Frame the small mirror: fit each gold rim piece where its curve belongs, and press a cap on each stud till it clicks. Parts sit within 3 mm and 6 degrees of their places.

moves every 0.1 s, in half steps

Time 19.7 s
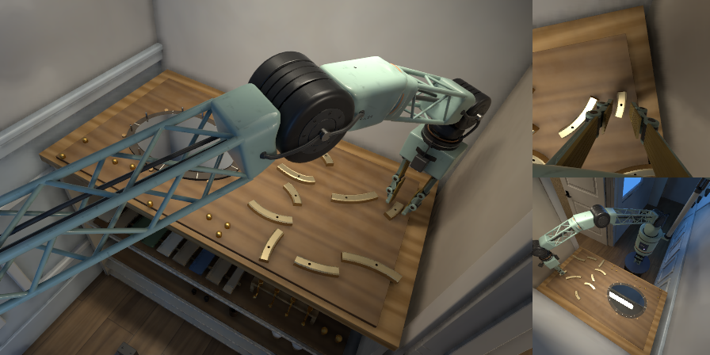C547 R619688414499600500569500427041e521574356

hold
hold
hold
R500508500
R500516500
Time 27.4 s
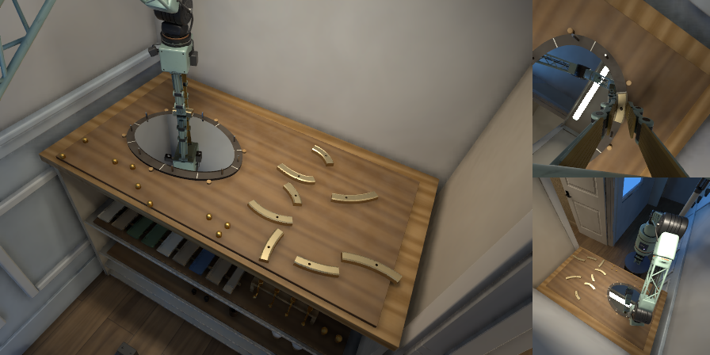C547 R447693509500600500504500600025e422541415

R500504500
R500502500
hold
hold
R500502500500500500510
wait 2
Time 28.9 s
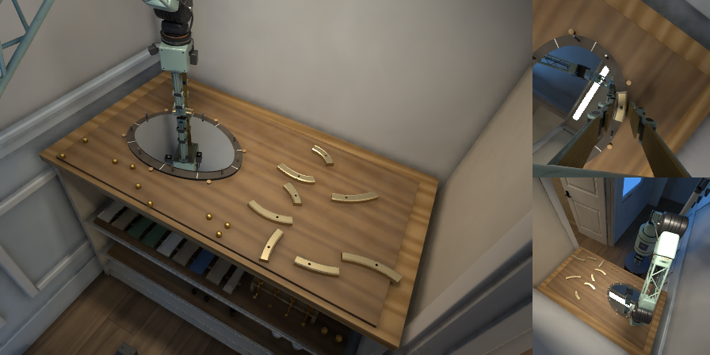C547 R447691509500600500504500600036e422539414

R545452470500506500500
R569464453499508502500
R582480443499508502500
R592494438499510502500
R593496437500510500500
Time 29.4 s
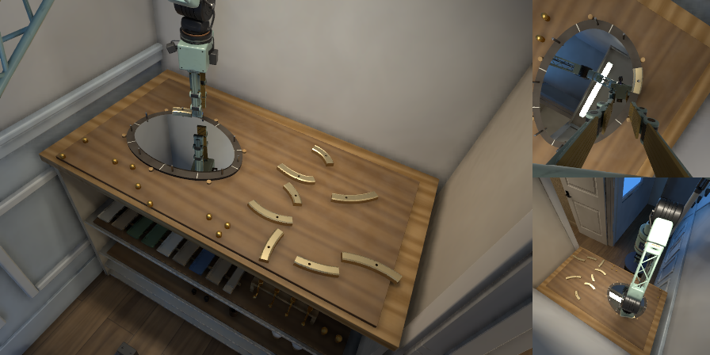C547 R464683498500600501510499600041e433530405

R592498438498510499500
R592502438498510499500
R592500438498510499500
R592498438498510499500
R592500438497510497500
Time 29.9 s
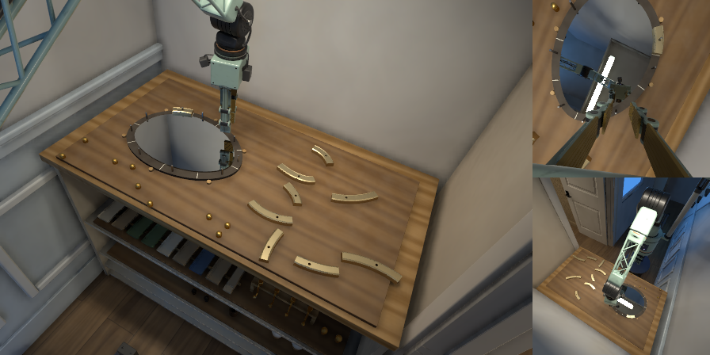C547 R492682479499600502520499598041e448526395

R593502437497510497500
R592500438498510499500
R592500438498508499500
R589500438498508499500
R589502438498510499500
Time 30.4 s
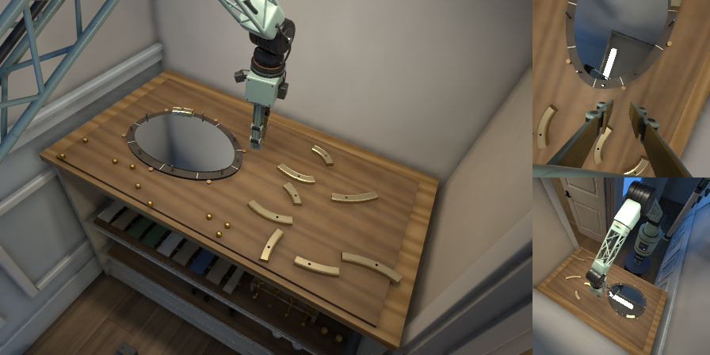C547 R515682463499600501528499596041e463525385

R592500438497510497500
R592502438497510497500
R587506442498510499500
R581510445500508497500
R565518458500506497500
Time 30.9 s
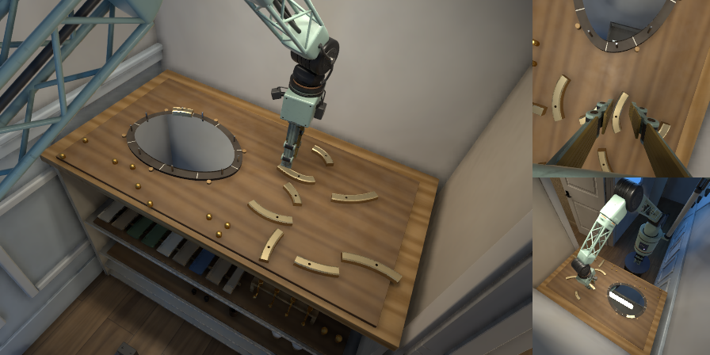C547 R539683447499600501537500593041e478528376

R545524470500506497500
R527526483
R511520493
R501510498
hold
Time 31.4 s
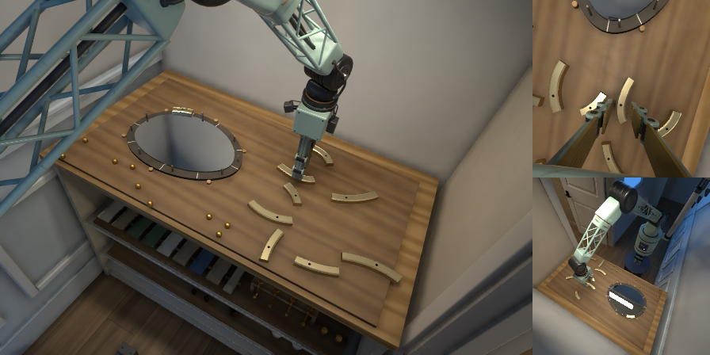C547 R548689441499600501540500592041e483532374

hold
hold
R500506500
R500514500
R500524503
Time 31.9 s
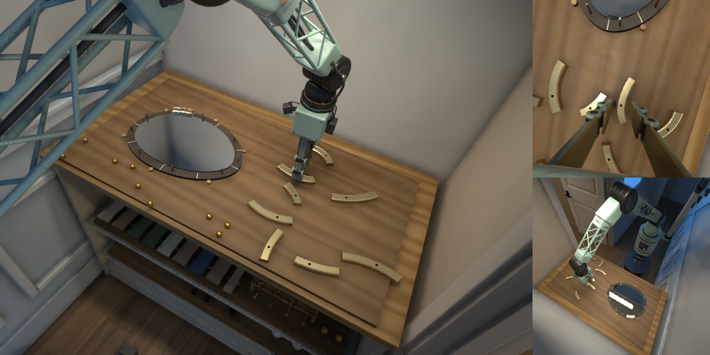C547 R548690441500600501540500592041e483532375

R500528503
R500522500
R500514500
hold
R500502500
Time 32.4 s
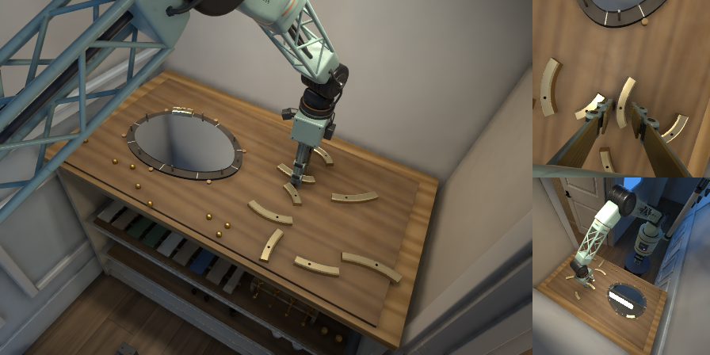C547 R548695441500600500540500592041e484535376

R498500499500502500475
hold
R500500500
hold
hold
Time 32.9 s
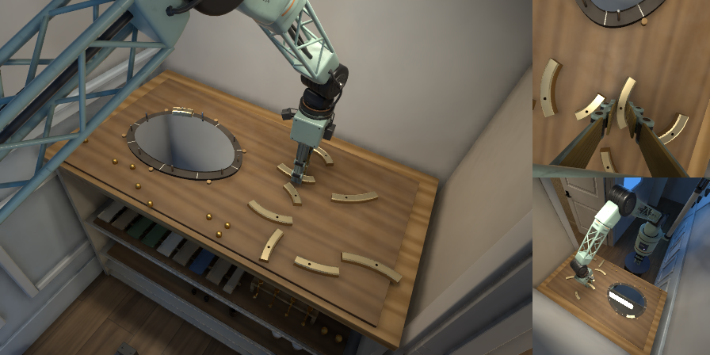C547 R548695441500600500541500591026e484535376

hold
hold
hold
R500488500
R497472500500498500500
R483448499500492500500
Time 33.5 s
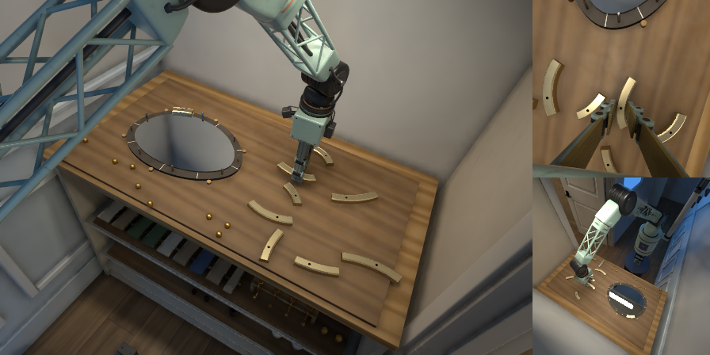C547 R548692441500600501540499592026e483533375

R467436499500486500500
R440444498497476500500
R417468497497468500500
R407488497499464502500
R407492497497462503500
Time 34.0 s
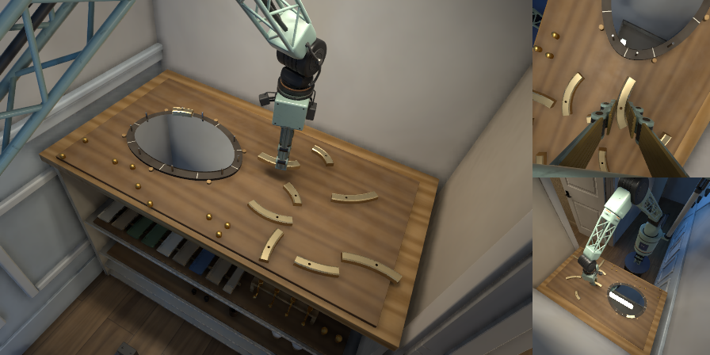C547 R530681440502600501517499599026e470518373

R410498496497462503500
R409500495497462503500
R409498495499464504500
R409502495499464504500
R413504496497466503500
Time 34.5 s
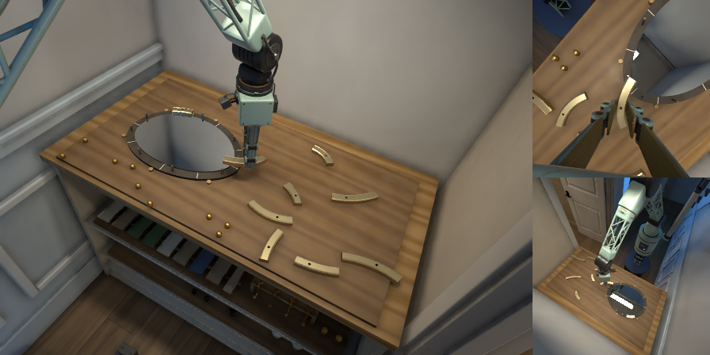C547 R508681439501600501485499599026e457509374

R420506497497468503500
R434512498499472504500
R450516498499478504500
R470516499500488503500
R487514500
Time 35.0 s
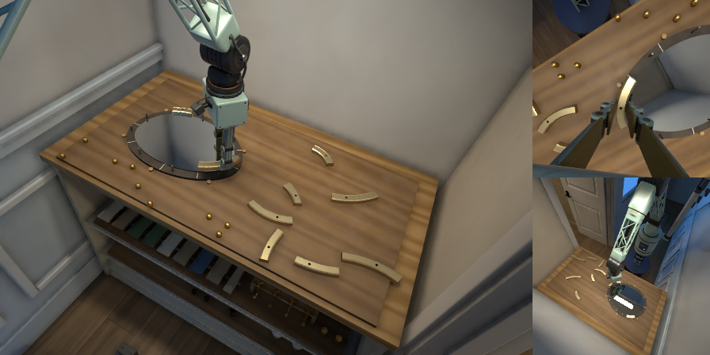C547 R489684438501600500459500591026e449507377

R496508499500498503500
hold
R500500500500500500500
hold
R500500500
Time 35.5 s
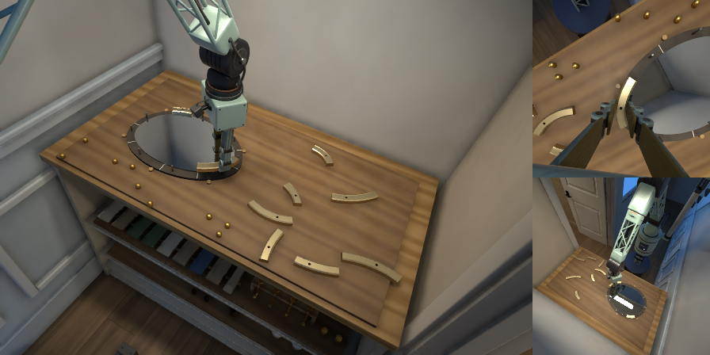C547 R489685438500600500458500591026e450507377

hold
R500504500
R500508500500502500500
R500510500
R498510499
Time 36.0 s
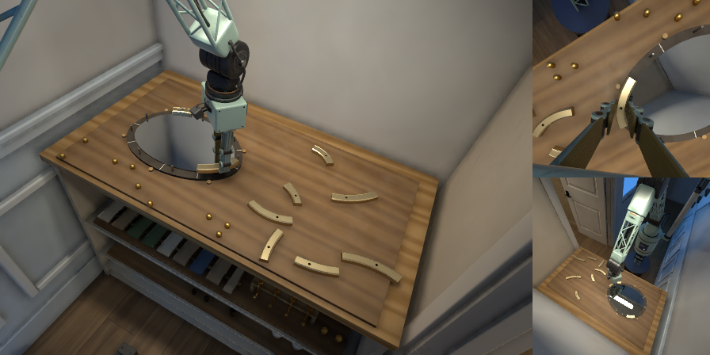C547 R488687438500600500459500591026e450508378

R498510499
R500510500
R500510500
R500510500
R500510500
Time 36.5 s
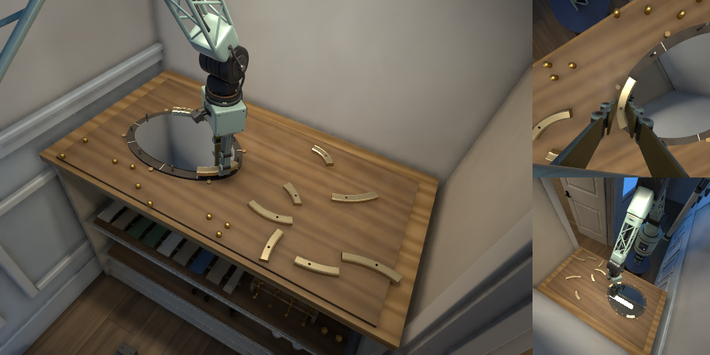C547 R488690438500600500459500591026e451510379

R500508500
R500510500
R500510500
R500510500
R500508500
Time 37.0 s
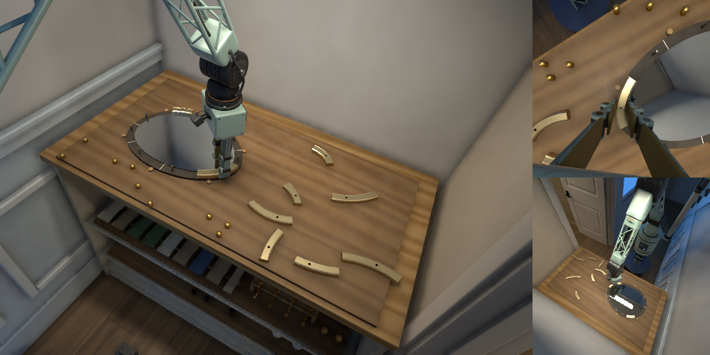C547 R488692438500600500459500591026e452512380

hold
hold
hold
R500500500500500500510
hold
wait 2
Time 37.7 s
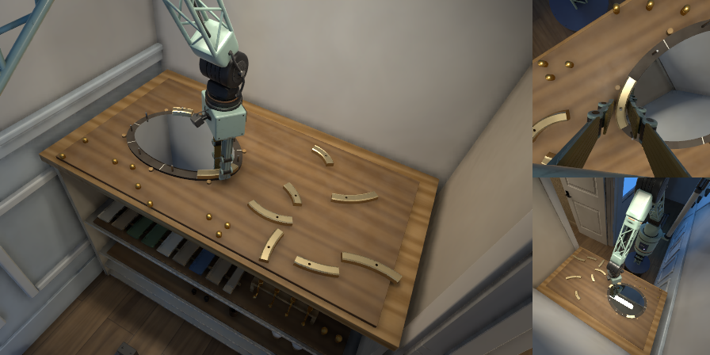C547 R488693438500600500459500591036e452512380

hold
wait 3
R500488500500500500504
R503474497
R516458480500506500500
R534452458500512500500
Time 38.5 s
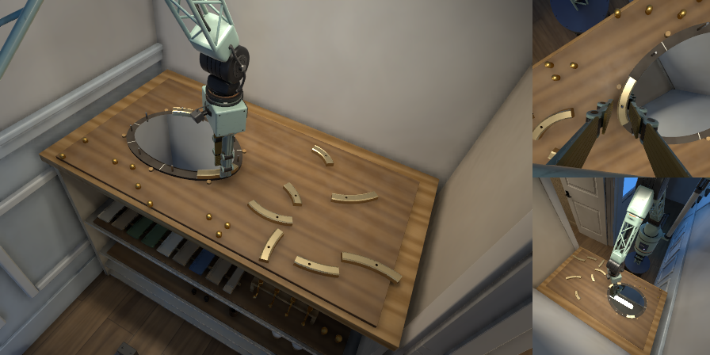C547 R490688437500600500461500592040e451508377

R553464435500518500500
R565480424499522502500
R571494416499524502500
R571498416498524499500
R571498416498524499500
